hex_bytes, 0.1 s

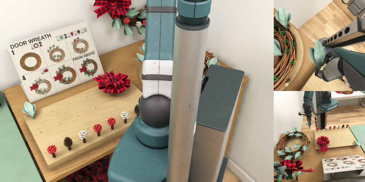R 77 788 1077, -32 80 50, 42 60 -69, 0, tips 19 50 119, 17 71 108, 6 43 74. Base. Camera 940, -2 64 77, 100 3 0

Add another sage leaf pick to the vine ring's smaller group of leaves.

9508067FE8008BD912FFF800800800800800800800800800800800800
